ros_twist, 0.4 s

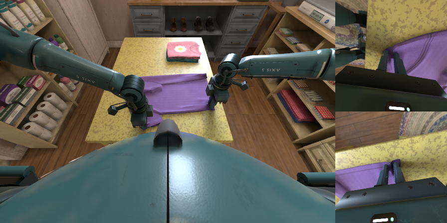R 456 -204 815, 1 0 -100, -100 -5 -1, 16. L 351 99 815, 0 0 -100, 100 4 0, 18. Base. Head 0 56. Camera 100 0 1281, 56 0 -83, 0 -100 0

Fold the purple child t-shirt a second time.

right_twist: {linear: {x: -0.011, y: 0.001, z: 0.000}, angular: {x: 0.00, y: 0.00, z: 0.00}}
right_gripper: {position: 0.030}
left_twist: {linear: {x: -0.009, y: 0.000, z: 0.000}, angular: {x: 0.01, y: 0.01, z: 0.00}}
left_gripper: {position: 0.030}
cmd_vel: {linear: {x: 0.000, y: 0.000}, angular: {z: 0.000}}
head: {pan: 0.00, tilt: 0.00}
